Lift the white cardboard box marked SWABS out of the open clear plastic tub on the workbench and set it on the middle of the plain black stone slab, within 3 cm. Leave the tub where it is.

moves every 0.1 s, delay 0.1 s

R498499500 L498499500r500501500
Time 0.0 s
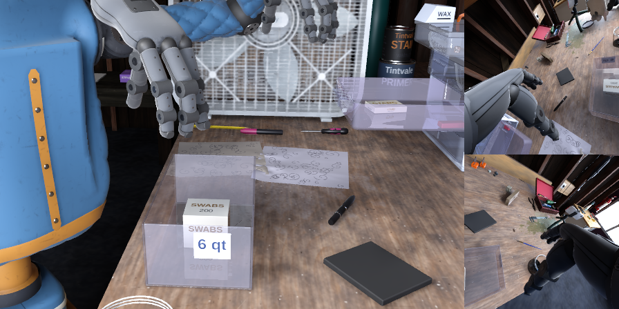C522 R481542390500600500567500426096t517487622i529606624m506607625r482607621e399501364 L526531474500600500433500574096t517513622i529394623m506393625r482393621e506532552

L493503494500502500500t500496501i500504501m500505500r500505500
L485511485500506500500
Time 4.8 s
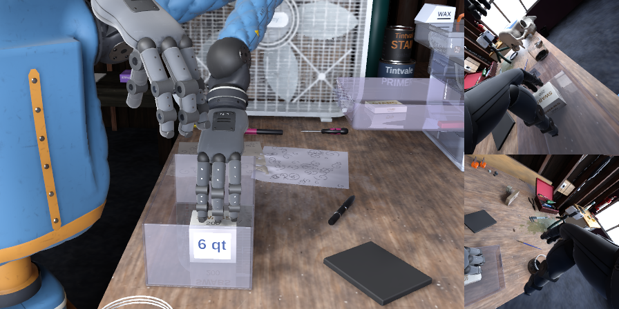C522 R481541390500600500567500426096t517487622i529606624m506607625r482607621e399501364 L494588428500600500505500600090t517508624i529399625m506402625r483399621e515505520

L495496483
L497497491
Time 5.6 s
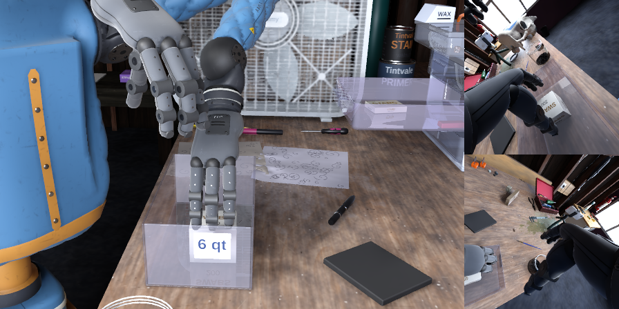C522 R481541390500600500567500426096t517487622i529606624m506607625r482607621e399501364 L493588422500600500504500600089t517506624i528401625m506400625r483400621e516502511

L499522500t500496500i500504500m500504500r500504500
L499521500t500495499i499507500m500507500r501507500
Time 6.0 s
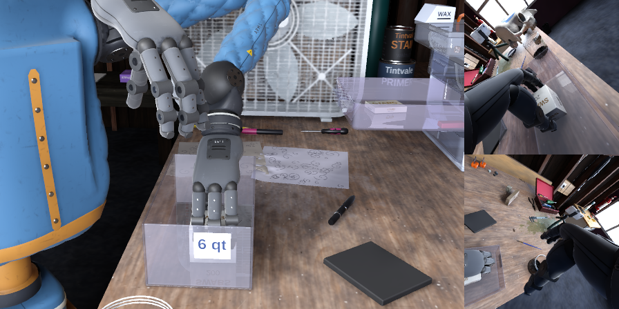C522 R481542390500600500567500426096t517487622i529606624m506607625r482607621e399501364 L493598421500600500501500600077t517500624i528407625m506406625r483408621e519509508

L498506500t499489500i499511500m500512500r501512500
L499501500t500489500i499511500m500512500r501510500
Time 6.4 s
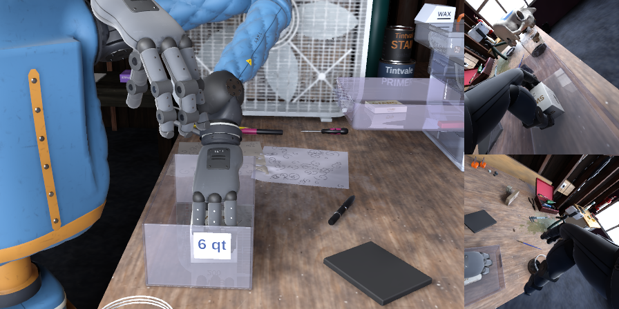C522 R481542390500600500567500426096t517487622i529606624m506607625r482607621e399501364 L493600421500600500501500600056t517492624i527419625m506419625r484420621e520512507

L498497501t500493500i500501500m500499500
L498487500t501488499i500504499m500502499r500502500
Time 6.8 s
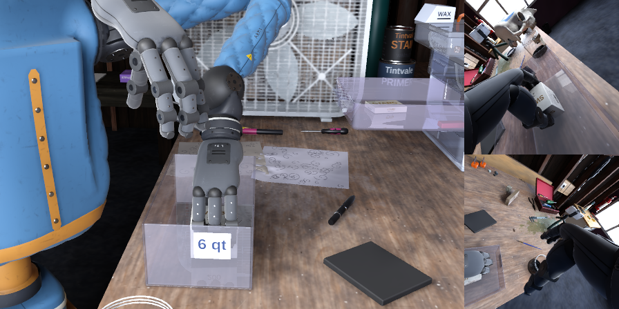C522 R481542390500600500567500426096t517487622i529606624m506607625r482607621e399501364 L493595421500600500501500600055t517490624i527418625m506418625r484419621e518508508

L498452500m500506499e485468510
L501449500500500500500
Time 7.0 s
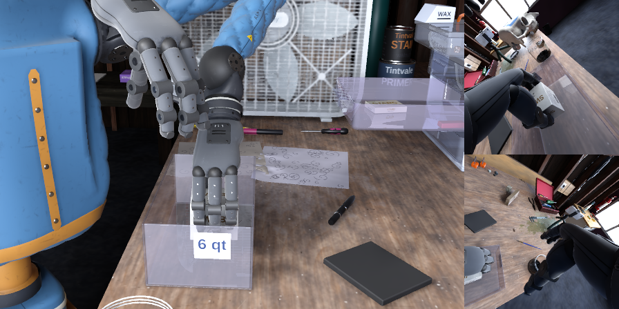C522 R481542390500600500567500426096t517487622i529606624m506607625r482607621e399501364 L493585421500600500501500600055t517490624i527419625m506419625r484419621e515501511

L505452499
L513464497
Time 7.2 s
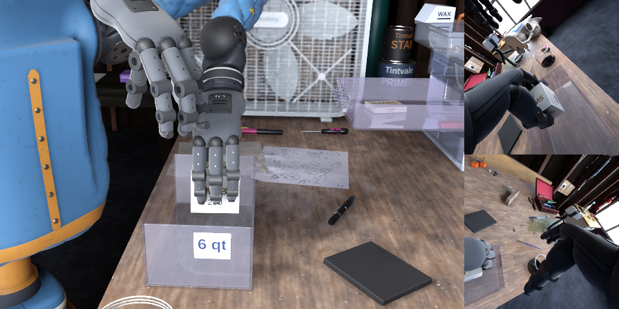C522 R481541390500600500567500426096t517487622i529606624m506607625r482607621e399501364 L494574421500600499501501600055t516490624i527419625m506419625r484419621e512495515

L519479496
L514490497
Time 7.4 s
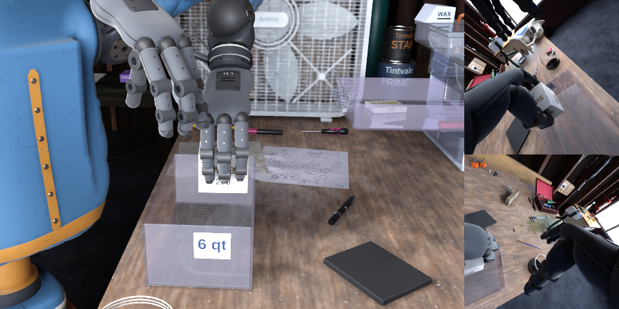C522 R481541390500600500567500426096t517487622i529606624m506607625r482607621e399501364 L497570420500600500501500600055t516490624i527419625m506419625r484419621e511495516

hold
hold
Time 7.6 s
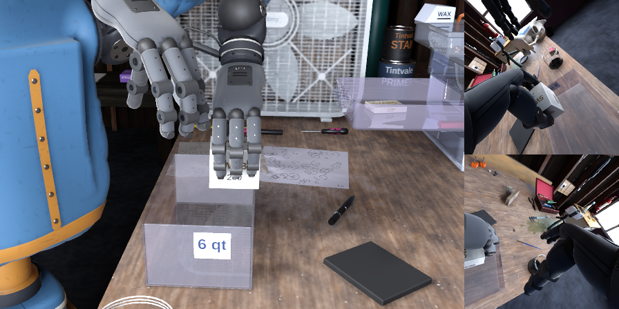C522 R481542390500600500567500426096t517487622i529606624m506607625r482607621e399501364 L500569420500600500501500600055t516490624i527419625m506419625r484419621e511496517

hold
hold
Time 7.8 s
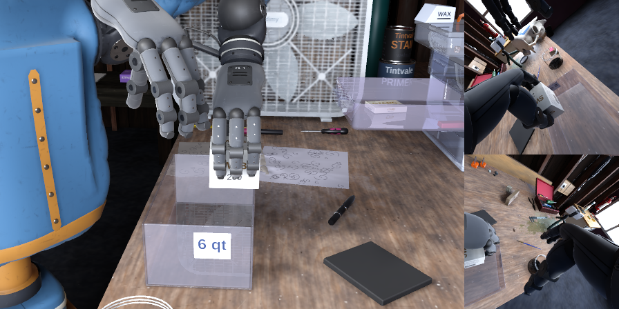C522 R481542390500600500567500426096t517487622i529606624m506607625r482607621e399501364 L500569420500600500501500600055t516490624i527419625m506419625r484419621e511496517

L513499497
L528499494
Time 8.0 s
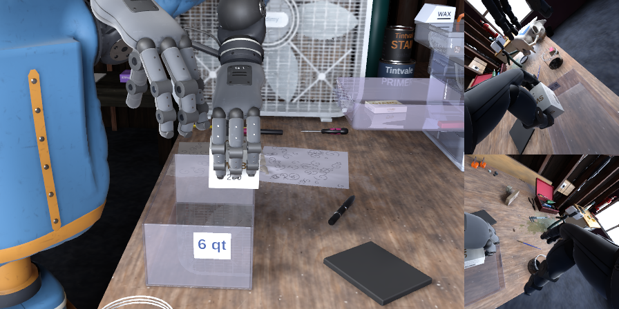C522 R481541390500600500567500426096t517487622i529606624m506607625r482607621e399501364 L501569420500600500501500600055t516490624i527419625m506419625r484419621e511496517

L539499492
L544499490
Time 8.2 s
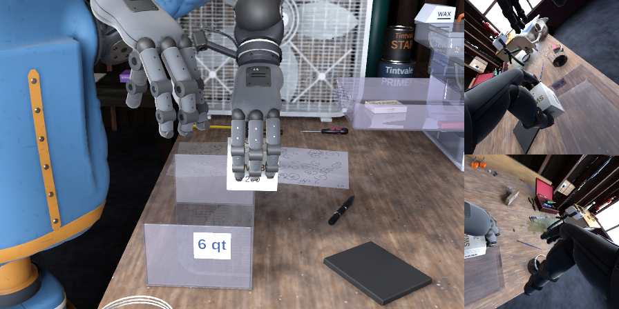C522 R481542390500600500567500426096t517487622i529606624m506607625r482607621e399501364 L509569418500600500501500600055t516490624i527419625m506419625r484419621e513498516

L546501490
L546503490
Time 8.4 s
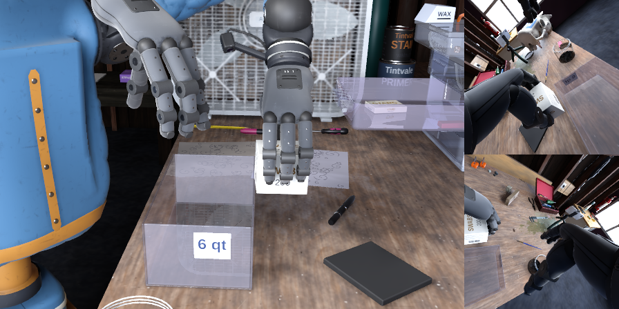C522 R481542390500600500567500426096t517487622i529606624m506607625r482607621e399501364 L519569416500600500501500600054t516490624i527419625m506419625r484419621e515501515

L546506490
L545510490
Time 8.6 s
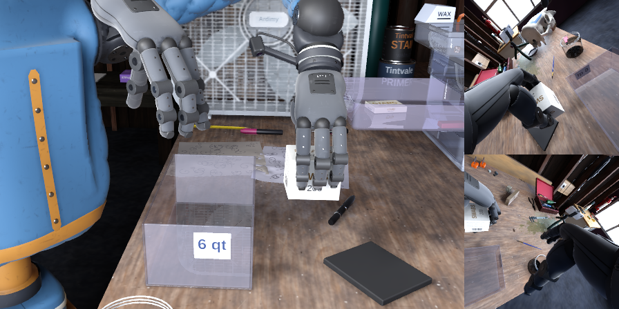C522 R481542390500600500567500426096t517487622i529606624m506607625r482607621e399501364 L533571413499600500501500600054t516490624i527419625m506419625r484419621e518507510

L543516491
L538521492
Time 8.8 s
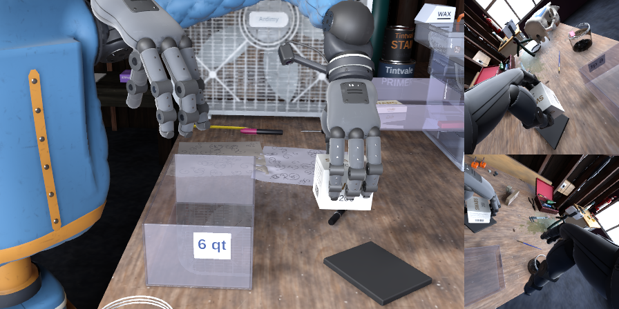C522 R481542390500600500567500426096t517487622i529606624m506607625r482607621e399501364 L543575410499600500501500600054t516490624i527419625m506419625r484419621e520511505

L529527494
L520531496e504517480
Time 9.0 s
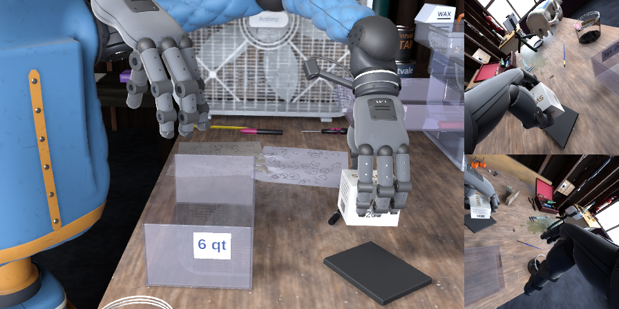C522 R481542390500600500567500426096t517487622i529606624m506607625r482607621e399501364 L550581409499600500501500600054t516490624i527419625m506419625r484419621e521516501

L511530498e503514483
L503527499e502512487
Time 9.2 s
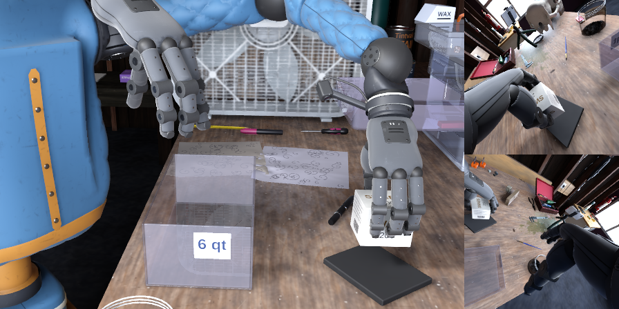C522 R481541390500600500567500426096t517487622i529606624m506607625r482607621e399501364 L553588408500600500501500600054t516490624i527419625m506419625r484419621e521519497

L500524500e501508491
L499518500e500503490
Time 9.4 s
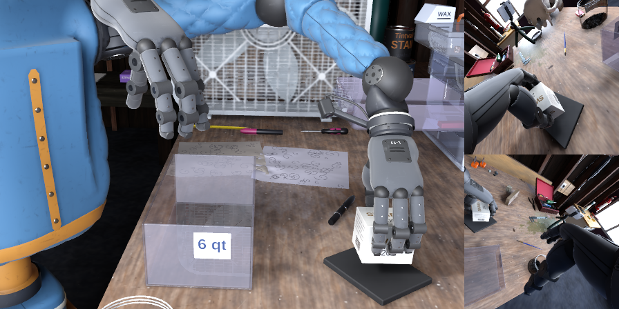C522 R481542390500600500567500426096t517487622i529606624m506607625r482607621e399501364 L554593408500600500501500600054t516490624i527419625m506419625r484419621e522520497

L498513501e500502491
L498508501e500501492
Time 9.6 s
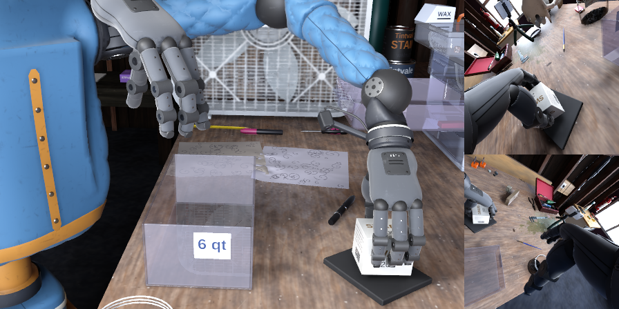C522 R481541390500600500567500426096t517487622i529606624m506607625r482607621e399501364 L554598408500600500501500600054t516490624i527419625m506419625r484419621e522520494

L498503500
hold
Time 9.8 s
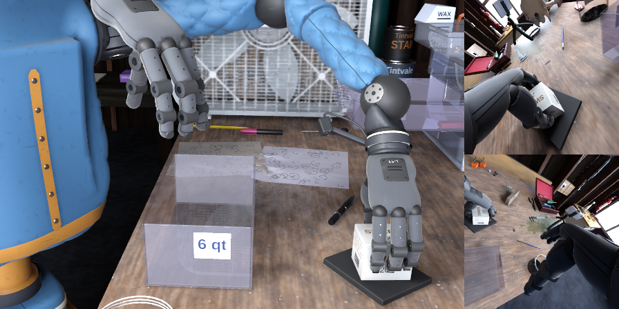C522 R481542390500600500567500426096t517487622i529606624m506607625r482607621e399501364 L554599408500600500501500600055t516490624i527419625m506419624r484420621e521520494

hold
Lt501493500i500504500m500502500r500501500
Lt501500500i500500501m500501500r500500501
Lt500501500i500499500m500499500r500499500
Lt500501500i500498500m500498500r500498500
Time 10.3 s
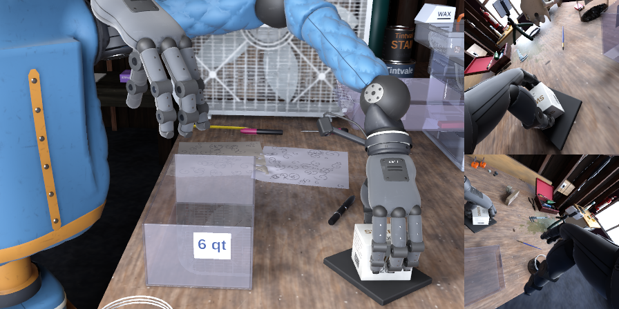C522 R481542390500600500567500426096t517487622i529606624m506607625r482607621e399501364 L554599408500600500501500600057t517492624i527418625m506419625r484419622e521520493

Lt500501500i500498499m500497500r500497499
Lt500502500i500498500r500497500
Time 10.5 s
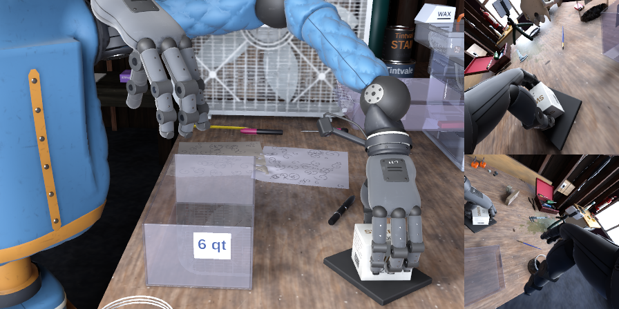C522 R481542390500600500567500426096t517487622i529606624m506607625r482607621e399501364 L554599408500600500501500600060t517493624i527417624m506417625r484417621e521520493

hold
Lt500501500i500498500m500498500r500498500
L498495500t500504500i501494500m500493500r499493500
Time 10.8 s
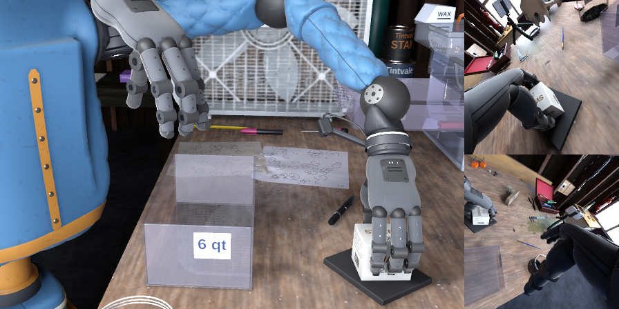C522 R481542390500600500567500426096t517487622i529606624m506607625r482607621e399501364 L554599408500600500501500600062t517494624i527415625m506416625r484416621e521520493

L498488500t500509500i501489500m500488500r499488500
L498479500t500514500i501487501m500485500r499486500
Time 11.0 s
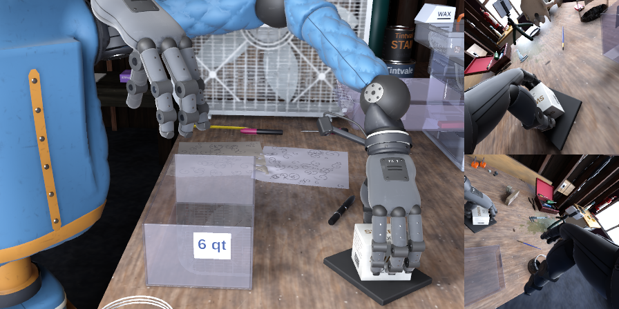C522 R481542390500600500567500426096t517487622i529606624m506607625r482607621e399501364 L554598408500600500501500600068t517496624i527412625m506412625r484412622e521520493

L499469501t500515498i501488500m500483500r499487500
L499461504i501491499r499491499
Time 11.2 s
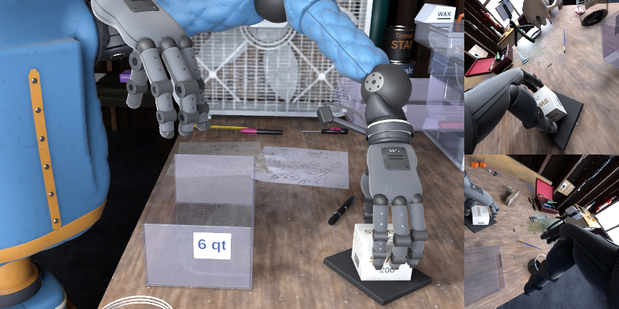C522 R481542390500600500567500426096t517487622i529606624m506607625r482607621e399501364 L554591408500600500501500600092t516508623i528400625m506399625r483400622e521516495

L498456509i501494498r499493499
L498461514
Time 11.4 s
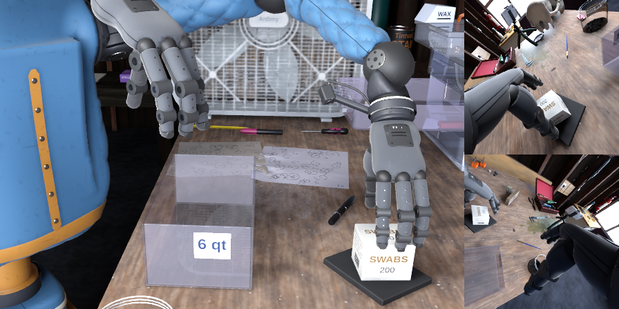C522 R481542390500600500567500426096t517487622i529606624m506607625r482607621e399501364 L554582410500600500501500600096t516512622i529397624m506393625r482395621e520511498

L498473518
L498485515
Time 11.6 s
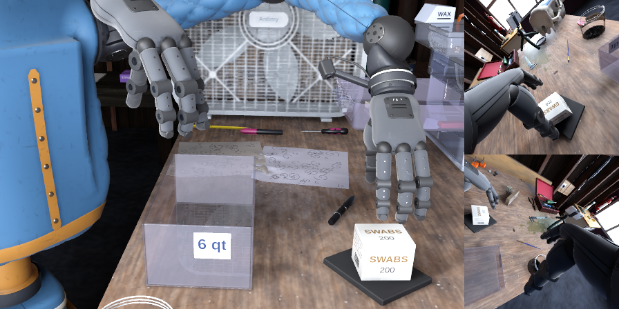C522 R481541390500600500567500426096t517487622i529606624m506607625r482607621e399501364 L554576413500600500501500600096t516513622i529397624m506393625r482393621e519510500

L499493507
hold
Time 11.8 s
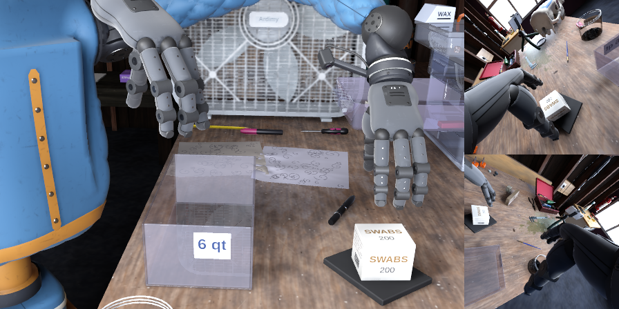C522 R481541390500600500567500426096t517487622i529606624m506607625r482607621e399501364 L554574416500600500501500600096t516513622i529397624m506393625r482393621e519508504

hold
hold
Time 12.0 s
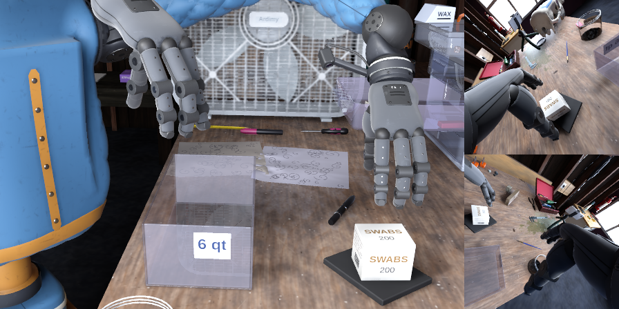C522 R481542390500600500567500426096t517487622i529606624m506607625r482607621e399501364 L554574416500600500501500600096t516513622i529396624m506393625r482393621e519508504

hold
hold
L498497501
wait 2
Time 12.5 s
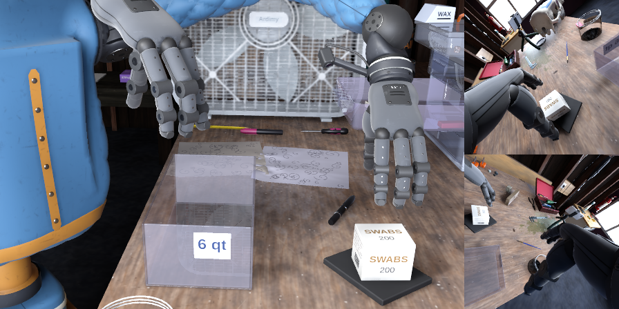C522 R481542390500600500567500426096t517487622i529606624m506607625r482607621e399501364 L554574416500600500501500600096t516513622i529396624m506393625r482393621e519508504

hold
hold
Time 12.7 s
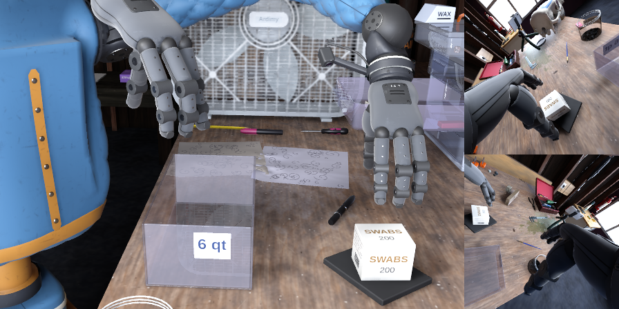C522 R481542390500600500567500426096t517487622i529606624m506607625r482607621e399501364 L554574416500600500501500600096t516513622i529396624m506393625r482393621e519508504

hold
hold
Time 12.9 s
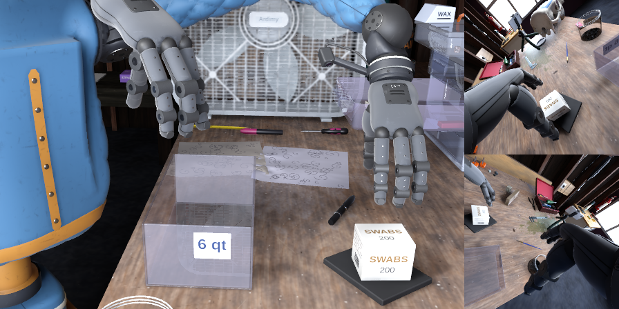C522 R481542390500600500567500426096t517487622i529606624m506607625r482607621e399501364 L554574416500600500501500600096t516513622i529396624m506393625r482393621e519508504

hold
hold
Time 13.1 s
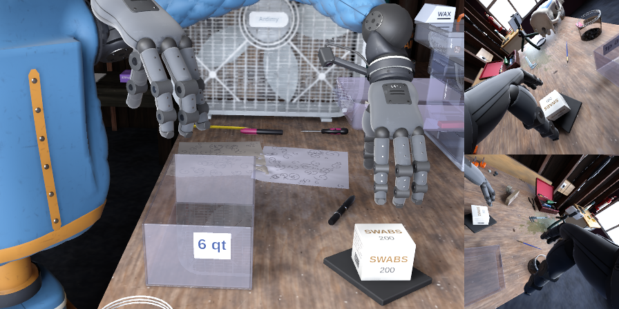C522 R481542390500600500567500426096t517487622i529606624m506607625r482607621e399501364 L554574416500600500501500600096t516513622i529396624m506393625r482393621e519508504

hold
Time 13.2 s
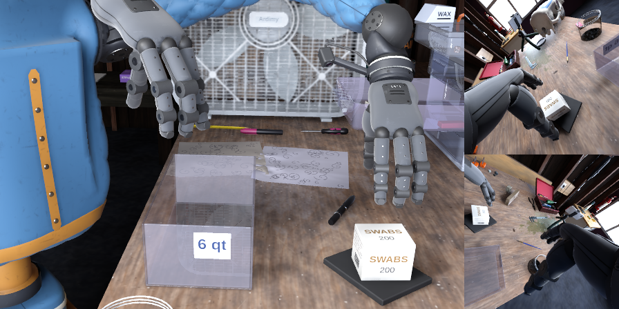C522 R481542390500600500567500426096t517487622i529606624m506607625r482607621e399501364 L554574416500600500501500600096t516513622i529396624m506393625r482393621e519508504

hold
hold
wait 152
done
